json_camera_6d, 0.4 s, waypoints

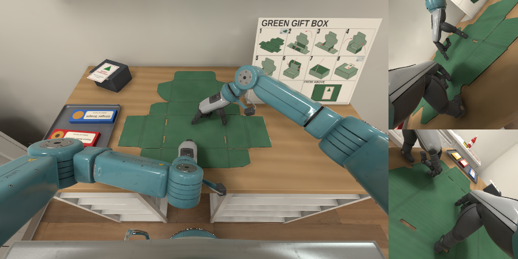R 53 -26 632, 0 58 82, -100 -3 2, 73, tips 15 -13 122, 16 106 124, 6 44 74. L -22 107 551, -10 47 88, -1 88 -47, 28, tips 16 -17 107, 16 -77 108, 6 -44 74. Base. Head 0 54. Camera 511, 0 -58 -81
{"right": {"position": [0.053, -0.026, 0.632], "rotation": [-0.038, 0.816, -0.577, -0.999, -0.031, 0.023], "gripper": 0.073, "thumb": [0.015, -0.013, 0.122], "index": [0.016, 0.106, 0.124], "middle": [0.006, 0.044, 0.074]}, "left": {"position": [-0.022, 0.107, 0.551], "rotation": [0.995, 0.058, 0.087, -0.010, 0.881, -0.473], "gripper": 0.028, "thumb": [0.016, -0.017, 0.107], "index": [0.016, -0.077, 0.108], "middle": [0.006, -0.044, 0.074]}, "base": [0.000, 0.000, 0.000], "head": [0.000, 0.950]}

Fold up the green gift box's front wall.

{"right": {"position": [0.054, -0.017, 0.642], "rotation": [-0.038, 0.812, -0.583, -0.999, -0.027, 0.028], "gripper": 0.058, "thumb": [0.015, -0.006, 0.124], "index": [0.015, 0.108, 0.123], "middle": [0.006, 0.044, 0.074]}, "left": {"position": [-0.023, 0.101, 0.559], "rotation": [0.995, 0.058, 0.086, -0.010, 0.880, -0.474], "gripper": 0.028, "thumb": [0.016, -0.017, 0.107], "index": [0.015, -0.077, 0.108], "middle": [0.006, -0.044, 0.073]}, "base": [0.000, 0.000, 0.000], "head": [0.001, 0.950]}
